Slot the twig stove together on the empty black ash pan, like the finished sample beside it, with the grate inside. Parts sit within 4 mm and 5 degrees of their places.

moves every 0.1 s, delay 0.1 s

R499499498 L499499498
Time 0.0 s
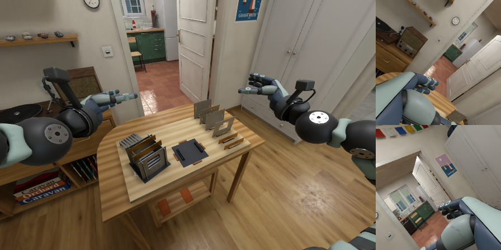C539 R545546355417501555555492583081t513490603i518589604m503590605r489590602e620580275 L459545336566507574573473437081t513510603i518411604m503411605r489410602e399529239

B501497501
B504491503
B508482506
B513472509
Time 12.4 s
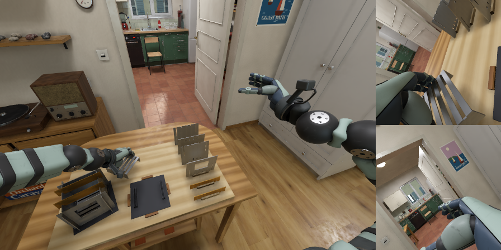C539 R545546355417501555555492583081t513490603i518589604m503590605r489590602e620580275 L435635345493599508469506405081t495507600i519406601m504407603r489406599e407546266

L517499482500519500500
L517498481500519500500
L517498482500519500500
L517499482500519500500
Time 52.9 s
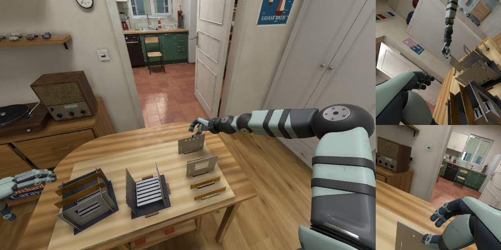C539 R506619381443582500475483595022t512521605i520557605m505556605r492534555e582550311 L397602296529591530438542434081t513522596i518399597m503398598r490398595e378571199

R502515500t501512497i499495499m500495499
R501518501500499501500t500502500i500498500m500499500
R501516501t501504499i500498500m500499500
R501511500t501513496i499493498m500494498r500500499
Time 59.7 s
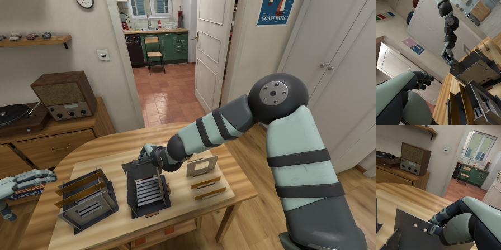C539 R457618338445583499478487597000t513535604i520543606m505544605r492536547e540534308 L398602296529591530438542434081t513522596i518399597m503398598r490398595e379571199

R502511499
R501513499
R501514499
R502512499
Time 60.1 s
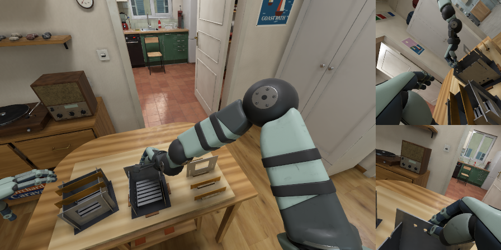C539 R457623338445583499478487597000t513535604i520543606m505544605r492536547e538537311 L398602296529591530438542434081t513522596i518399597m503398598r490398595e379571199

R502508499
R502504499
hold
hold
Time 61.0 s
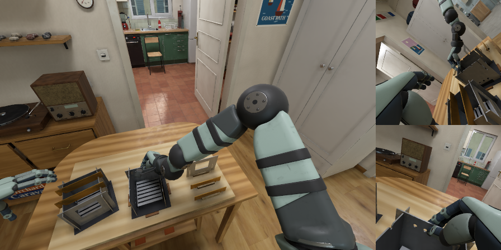C539 R457627338445583499478487597000t513533604i520545606m505545606r492536547e537539312 L398602296529591530438542434081t513522596i518399597m503398598r490398595e379571199

Rt500500499i500501499m500501499
Ri500503500
Rt500497500i500505499m500505500
Rt500492500i500512499m500508500r500499504
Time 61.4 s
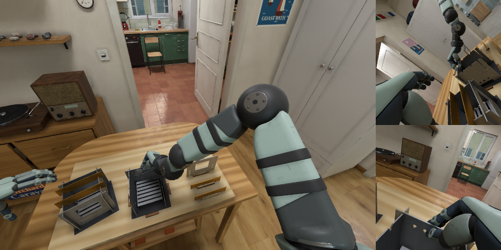C539 R457627338445583499478487597002t513531604i520545606m505546605r492536547e538539312 L398602296529591530438542434081t513522596i518399597m503398598r490398595e379571199

Rt500488500i500511497m500510500r500498505
Rt500492500i500511499r500498506
Ri500505500r500499505
R501494499i500502501
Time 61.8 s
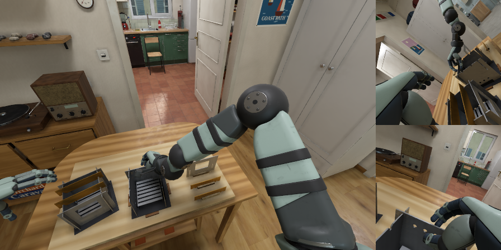C539 R457627338445583499478487597022t512522604i520557604m505556605r492533553e537539312 L398602296529591530438542434081t513522596i518399597m503398598r490398595e379571199

R502488499
R504478500r500500501e511490495
R507471500
R516474501
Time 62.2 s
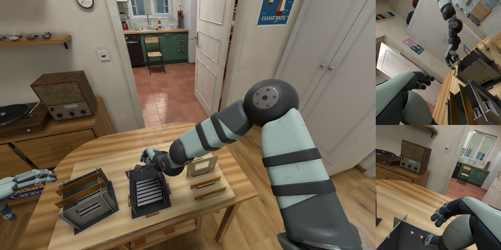C539 R459618338445583499478487597023t513521604i520557605m505556605r492534555e542534309 L398602296529591530438542434081t513522596i518399597m503398598r490398595e379571199

R527483503501499501500
R540492505
R550498507501499501500
R554500507501499501500
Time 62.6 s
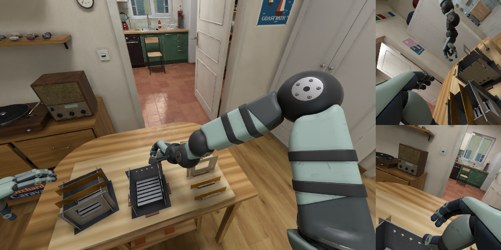C539 R474614341444583499477486596023t513521604i520557605m505556605r492533555e560532308 L398602296529591530438542434081t513522596i518399597m503398598r490398595e379571199

R555500506501499501500
R554500506501499501500
R554501506502499501500
R554501507e560527477
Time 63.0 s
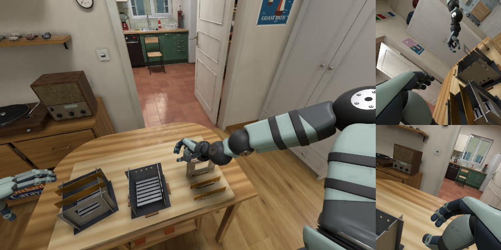C539 R497614344442582500476483596023t513521604i520557605m505556605r492533555e586539302 L397602296529591530438542434081t513522596i518399597m503398598r490398595e378571199

R552501507501499500500
R544502505501499500500
R534504504501499500500
R520507502
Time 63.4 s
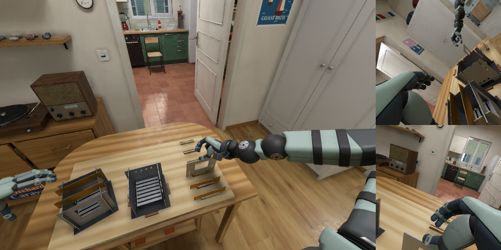C539 R515615347442582501475482595023t513521604i520557605m505556605r492533555e605551292 L397602296529591530438542434081t513522596i518399597m503398598r490398595e378571199

R509509501
R503507500500500500500
R501503499
hold
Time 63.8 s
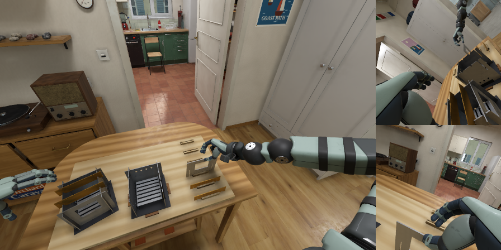C539 R518618347442582501475482595023t513521604i520557605m505556605r492533555e608554291 L397602296529591530438542434081t513522596i518399597m503398598r490398595e378570199

hold
hold
hold
R500499499
R499499499
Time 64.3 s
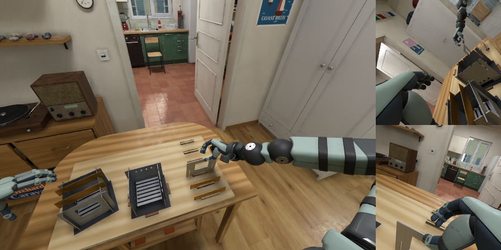C539 R518618347442582501475482595023t513521604i520557605m505556605r492533555e608554291 L397602296529591530438542434081t513522596i518399597m503398598r490398595e378571199

hold
hold
hold
R501504499t500502500i500498500m500497500
R501509500t500504500i500496500m500496500
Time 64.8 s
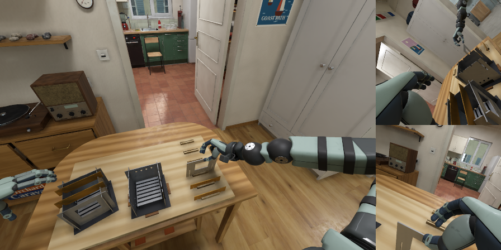C539 R517618347442582501475482595022t513521604i520557605m505556605r492533555e607554292 L397602296529591530438542434081t513522596i518399597m503398598r490398595e378571199

R501516501501500500500
R501520501t500503500i500497500
R501517501t500503500i500499500m500498500
R501512501t501515495i499493498m499492497r500501498
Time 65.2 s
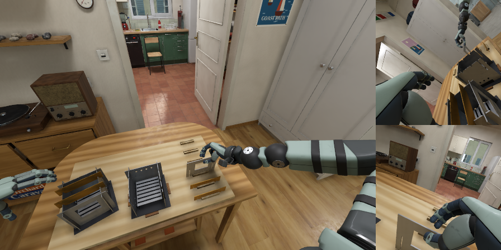C539 R517626348442582501475481595015t513525604i520553605m505552605r492533555e606557295 L397602296529591530438542434081t513522596i518399597m503398598r490398595e378571199

Rt500501500i500499500m500500501r500500501
R500501499t501506498i500497499m500497499r500500499
Rt499493502i501503501m500504501r500500501
Rt500495502r500500501
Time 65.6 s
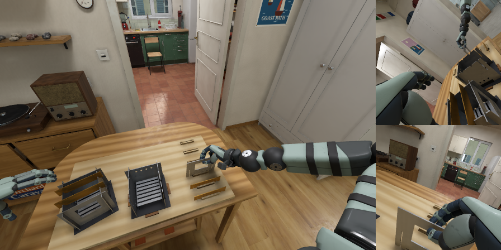C539 R517628348442582501475481595005t513532602i519550604m505549604r492534555e605557296 L397602296529591530438542434081t513522596i518399597m503398598r490398595e378571199

R501500499m500503501
Rt500498501
Rt500502500i500498500m500497500
Rt500506500i500496500m500495500
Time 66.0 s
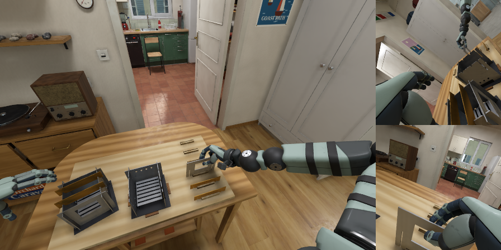C539 R517628348442582501475481595012t513527604i520552605m505551605r492534555e605557296 L397602296529591530438542434081t513522596i518399597m503398598r490398595e378571199

hold
Rt500505500i500496500m500495500
Rt500505500i500496500m500495500
Rt500505500i500496500m500501500
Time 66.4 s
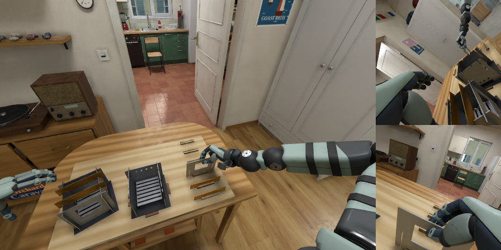C539 R517628348442582501475481595001t513533605i520547605m505547606r492534555e605557296 L397602296529591530438542434081t513522596i518399597m503398598r490398595e378571199

Rt500502500i500499500m500499499
Rt501514494i498494497m499492496r500500499
Rt504527484i496486493m499485492r500500497
Rt506535475i495481489m499480488
R501497499t506533477m499481488
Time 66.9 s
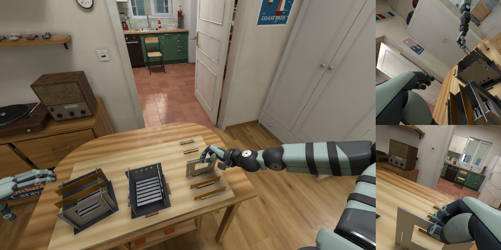C539 R517628348442582501475481595000t513537603i518546605m504546605r492534554e605557296 L397602296529591530438542434081t513522596i518399597m503398598r490398595e378571199

R501491498i497481490r500500498
R499481497i496482491r500500498
R495470496499500500500t504528483i496486493m499484491r500500498
R488462495498500500500t503525486i496487494m499486492r500500498
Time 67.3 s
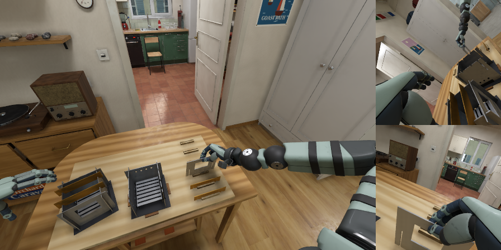C539 R517623347442582501475481595000t513537603i520546605m505545605r492534551e606554293 L397602296529591530438542434081t513522596i518399597m503398598r490398595e378571199

R478458493497500499500t503528483i496484492m499484491r500500498
R470457492496500498500t504531480i497482491m499482489r500500498
R468458493496500498500t505532478i498479489r500501498e469460501
R468460492496500499500i496480489e470465498
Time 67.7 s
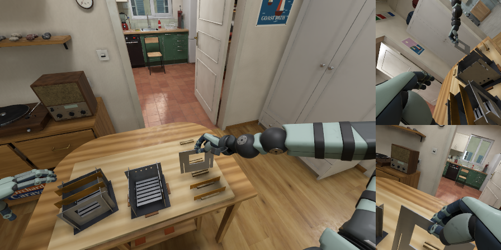C539 R507606345444583497474486596000t514537603i519546605m505544605r492534549e595537293 L397602296529591530438542434081t513522596i518399597m503398598r490398595e378571199

R470464489497500500500
R469473482498500500500
R467485473t504532478r500501499
R465493466499500500500
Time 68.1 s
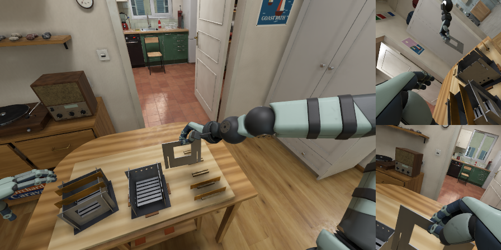C539 R493593339445583494474490596000t514537603i519546605m505544605r492535548e583524290 L397602296529591530438542434081t513522596i518399597m503398598r490398595e378571199

R464498463
R464500463500499500500
R465501462e455482493
R469500466e462490497
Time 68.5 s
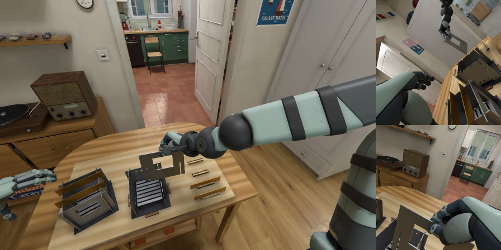C539 R477592323445583493474491596000t514537603i519546605m505544605r492536547e564515287 L397602296529591530438542434081t513522596i518399597m503398598r490398595e379571199

R475500471t503532479e468494498
R483501480
R491504489
R497505495
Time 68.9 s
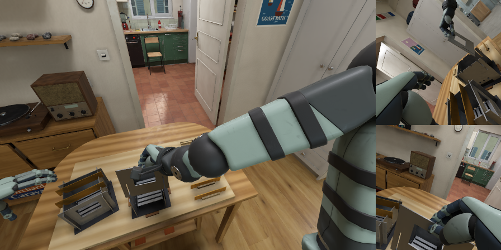C539 R467593312445583493473491596000t514537603i519546605m505544605r492536547e554513286 L398603296529591530438542434081t513522596i518399597m503398598r490398595e379571199

hold
hold
R502499499
hold
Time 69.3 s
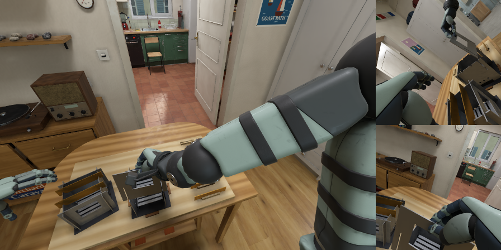C539 R466594312445583493473491596000t514537603i519546605m505544605r492536547e553513286 L398603296529591530438542434081t513522596i518399597m503398598r490398595e379571199

R501500499501499501500
R502500499504498502500
R502501499506497502500
R502502498506497502500t502531479m499483488
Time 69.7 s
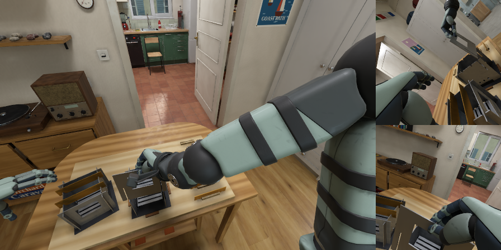C539 R466594312444582495472487595000t514537603i519546605m505544605r492536547e553513286 L398602296529591530438542434081t513522596i518399597m503398598r490398595e379571199

R502502498506497502500
R502502499507497502500
R502502499506498502500
hold
